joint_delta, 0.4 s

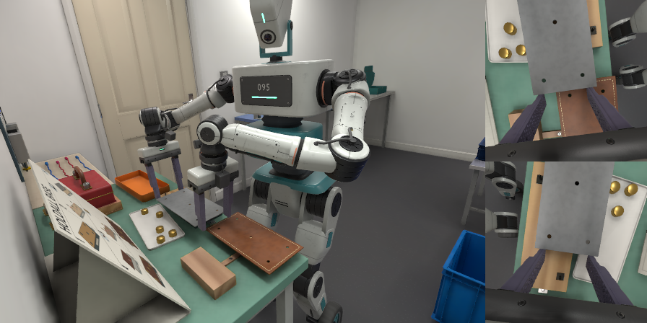R joints 48 52 -48 115 -106 98 -31, 416 -228 885, 3 15 -99, 99 -14 1, 76. L joints 66 20 -67 94 -108 97 -31, 453 34 886, -2 -14 -99, -99 14 0, 77. Torso joints 367. Base. Camera 874 517 1281, -71 -62 -34, -63 77 -7

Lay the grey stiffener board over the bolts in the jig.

R403683558574574410432499 L493402469516473501600499 B500500500
